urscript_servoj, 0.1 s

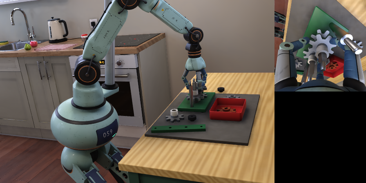R joints -44 23 103 -11 47 38, 333 339 86, 0 0 -100, 97 23 0, 60, tips 0 -41 147, 32 18 146, -32 18 146. Torso joints 161. Base. Camera 1054 -973 587, -61 73 -31, 79 60 -12
servoj([-0.7741, 0.3993, 1.7908, -0.1869, 0.8186, 0.6619])
rq_move(147)
set_thumb([0.000, -0.041, 0.147])
set_index([0.032, 0.018, 0.146])
set_middle([-0.032, 0.018, 0.146])
set_torso([0.161])
set_base([0.000, 0.000, 0.0000])

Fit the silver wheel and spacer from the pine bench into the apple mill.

servoj([-0.7738, 0.4006, 1.7914, -0.1872, 0.8159, 0.6619])
rq_move(174)
set_thumb([0.000, -0.029, 0.144])
set_index([0.027, 0.012, 0.144])
set_middle([-0.028, 0.012, 0.144])
